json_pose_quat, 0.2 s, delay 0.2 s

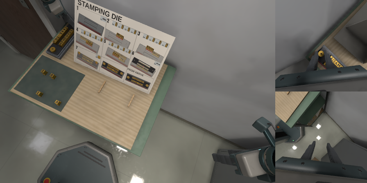R 511 -475 205, 0 1 -100, 61 -79 0, 50. L 798 378 59, 24 -17 -96, -57 -82 1, 25. Base. Camera 381 -155 717, 35 7 -94, 46 -88 10
{"right": {"position": [0.511, -0.475, 0.205], "rotation": [0.003, -0.946, -0.325, -0.002], "gripper": 0.050}, "left": {"position": [0.798, 0.378, 0.059], "rotation": [0.047, 0.944, -0.294, 0.142], "gripper": 0.025}, "base": [0.000, 0.000, 0.000]}

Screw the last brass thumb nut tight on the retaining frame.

{"right": {"position": [0.511, -0.475, 0.206]}, "left": {"rotation": [0.014, 0.985, -0.088, 0.149], "gripper": 0.040}, "base": [0.000, 0.000, 0.001]}
